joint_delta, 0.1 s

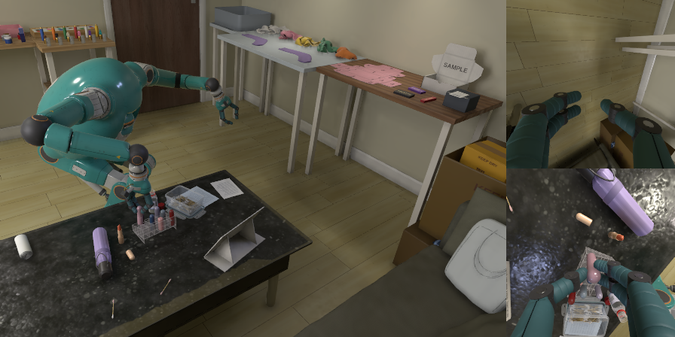R joints -33 95 58 114 96 -75 -144, 384 -470 573, -6 4 -100, -97 24 7, 8, tips 0 -12 145, 12 12 146, -12 14 146. L joints 42 73 3 120 -133 87 74, 560 414 574, 47 19 -86, 67 56 48, 27, tips 0 23 145, 12 -21 146, -12 -21 146. Torso joints 155. Base. Camera 895 -1522 1438, -9 85 -51, 99 14 6

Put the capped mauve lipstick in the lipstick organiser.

R506509472535488520366492t500510496i500494497m500492497 L500500499499500500500501t500501499i500500500m500500500 B500500500
